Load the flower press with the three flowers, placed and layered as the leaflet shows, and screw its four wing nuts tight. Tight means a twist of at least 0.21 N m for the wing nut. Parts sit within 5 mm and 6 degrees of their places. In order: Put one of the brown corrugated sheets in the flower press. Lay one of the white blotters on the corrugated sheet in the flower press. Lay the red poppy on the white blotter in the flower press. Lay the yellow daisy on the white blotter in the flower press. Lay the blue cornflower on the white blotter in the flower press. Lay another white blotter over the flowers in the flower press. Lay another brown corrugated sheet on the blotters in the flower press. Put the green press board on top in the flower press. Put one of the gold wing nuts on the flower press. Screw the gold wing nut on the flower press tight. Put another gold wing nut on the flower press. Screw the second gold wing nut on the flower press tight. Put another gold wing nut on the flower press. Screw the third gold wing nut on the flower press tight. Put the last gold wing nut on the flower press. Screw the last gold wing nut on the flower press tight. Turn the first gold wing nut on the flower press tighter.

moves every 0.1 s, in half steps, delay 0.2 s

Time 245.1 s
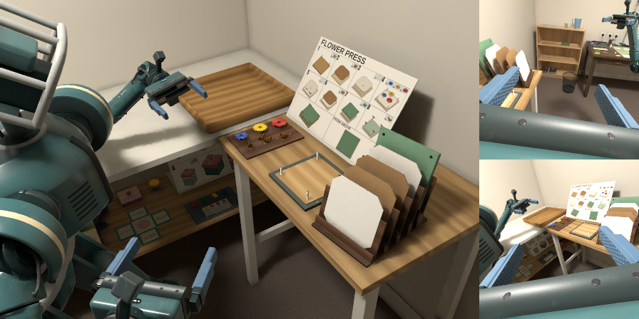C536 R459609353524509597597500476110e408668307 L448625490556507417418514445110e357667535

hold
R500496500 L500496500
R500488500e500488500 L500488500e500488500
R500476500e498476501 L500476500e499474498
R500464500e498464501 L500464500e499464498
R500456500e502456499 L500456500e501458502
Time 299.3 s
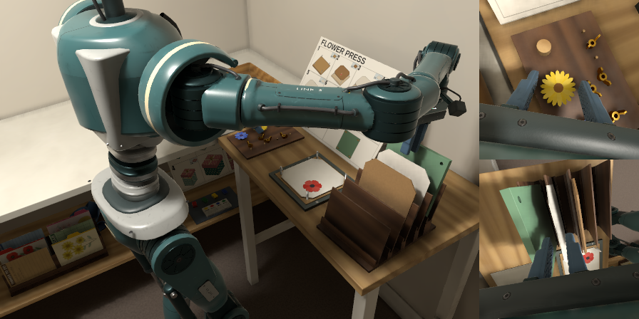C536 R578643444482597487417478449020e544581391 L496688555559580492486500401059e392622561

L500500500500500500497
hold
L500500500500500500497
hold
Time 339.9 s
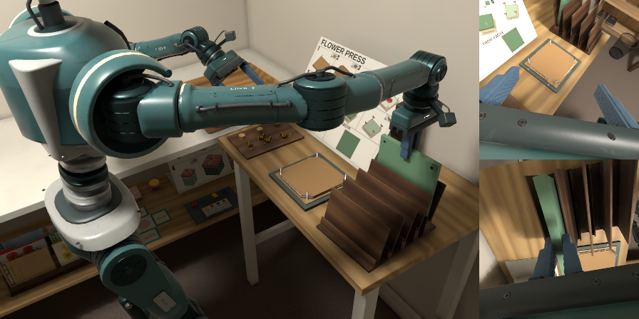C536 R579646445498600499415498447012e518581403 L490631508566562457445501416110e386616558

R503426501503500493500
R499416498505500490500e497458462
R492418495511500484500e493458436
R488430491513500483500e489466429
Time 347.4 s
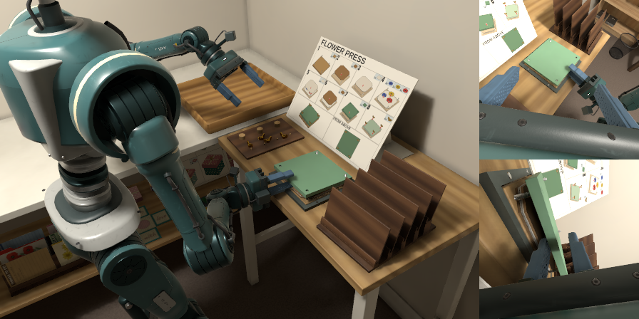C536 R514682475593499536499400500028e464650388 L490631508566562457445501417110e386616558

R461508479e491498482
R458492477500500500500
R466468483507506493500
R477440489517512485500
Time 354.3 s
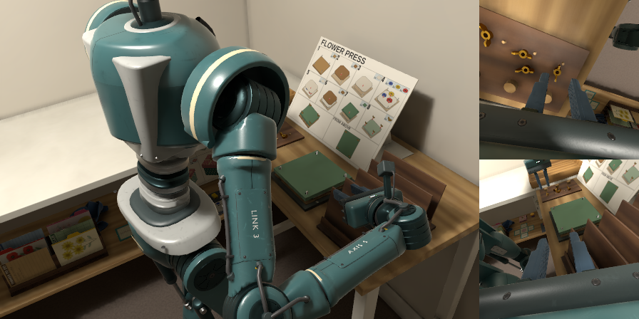C536 R537649421471538588595500532032e487628337 L485680531500600501418500443030e415610556

L501534506498502501500
L501536506
L499528503
L500524500
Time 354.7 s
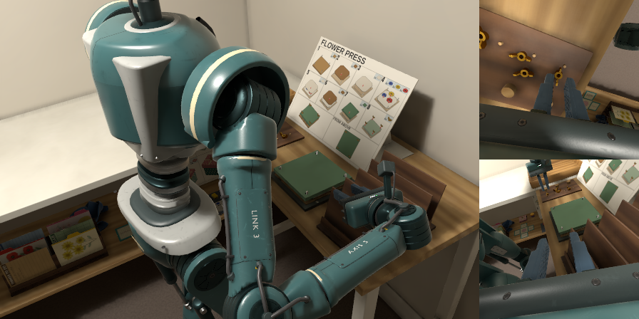C536 R537649421471538588595500532032e487628337 L485685532500600500417500444013e416612556

L500520500
L500510500
hold
L500502500500500500492
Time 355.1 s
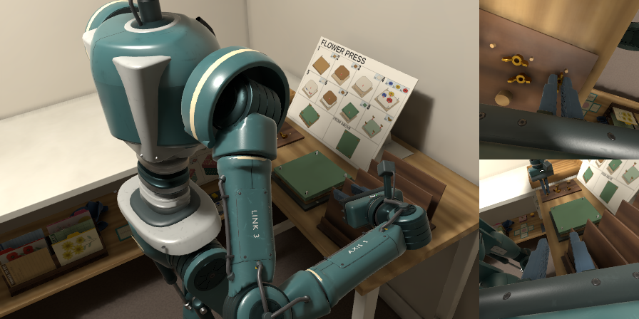C536 R537649421471538588595500532032e487628337 L485690532500600500417500444008e416614555

hold
hold
hold
hold
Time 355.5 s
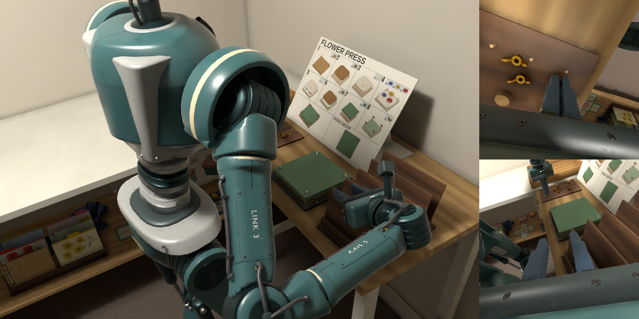C536 R537649421471538588595500532032e487628337 L485690532500600500417500444003e416614555

hold
L502478499500486500500
L502454496500470500500
L508444486500450500500
L514448473500430500500
L521462459500416500500
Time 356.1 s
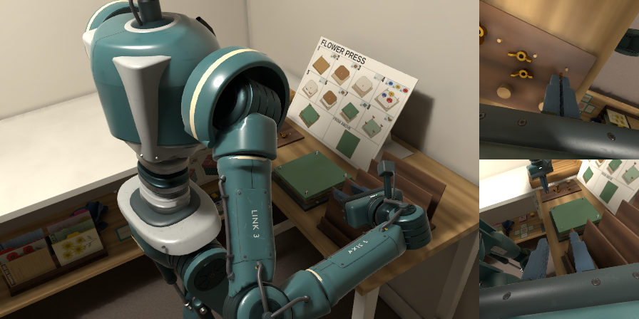C536 R537649421471538588595500532032e487628337 L485685532500600500424500435002e416613555

L525474449500406500500
L527482448498402501500
L528484447498402501500
L528486447500402500500
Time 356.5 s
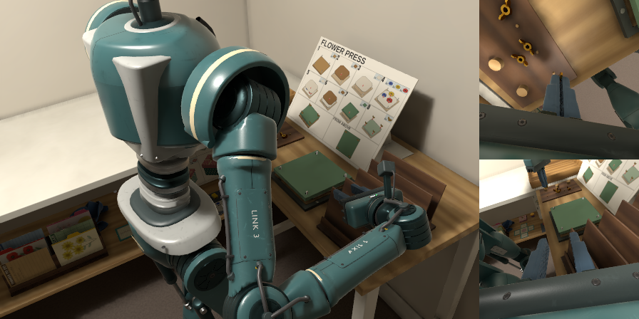C536 R537649421471538588595500532032e487628337 L490676524500600500475500403002e421616553

L527488445500404500500
L527492445500402500500
L529498444498400501500
L529502444498400501500e546522467
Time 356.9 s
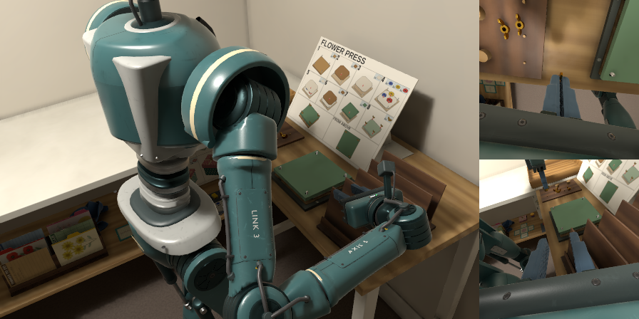C536 R537649421471538588595500532032e487628337 L496673512501600500545500411002e429624547

L529504444500402500500e551500480
L530508446500406500500e549498481
L527512445498414501500e544506475
L523518453498436501500e536506475
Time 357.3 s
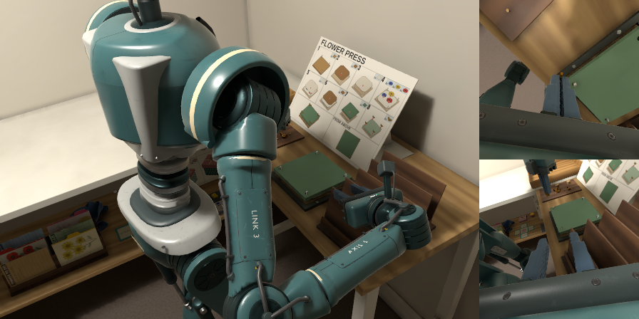C536 R537649421471538588595500532032e487628337 L502673500500600501594500465002e439629539

L519524462500462500500e524508478
L511518479499482498500
hold
hold
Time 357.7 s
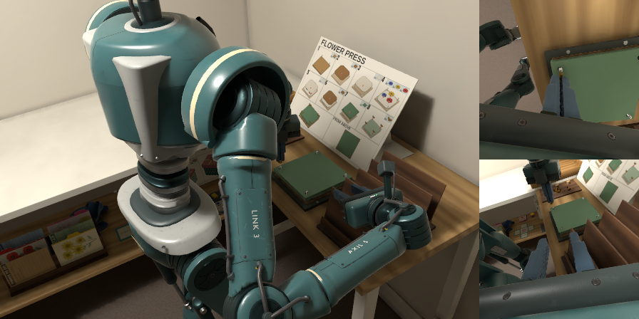C536 R537649421471538588595500532032e487628337 L507677490500600501599500513002e447631534

hold
hold
hold
hold
L498500501
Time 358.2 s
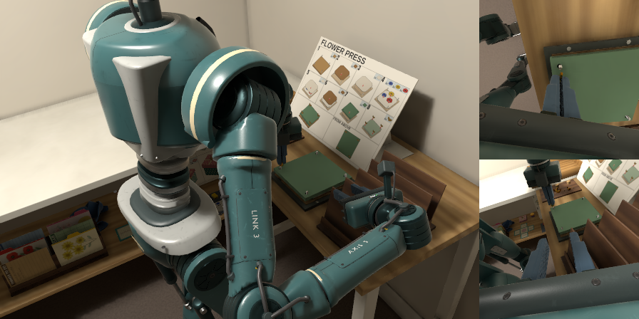C536 R537649421471538588595500532032e487628337 L508678489501600500599499515002e447631533

hold
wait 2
L499510510501498502500
L499518517502498503500
L498518513
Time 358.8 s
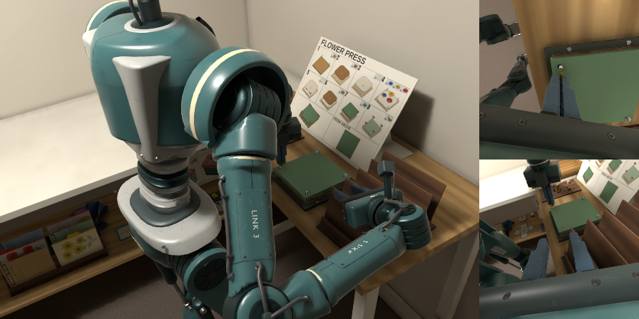C536 R537649421471538588595500532032e487628337 L507678489501600500599499515002e447631534

L500512504
L501512502
L500512500
L500508500
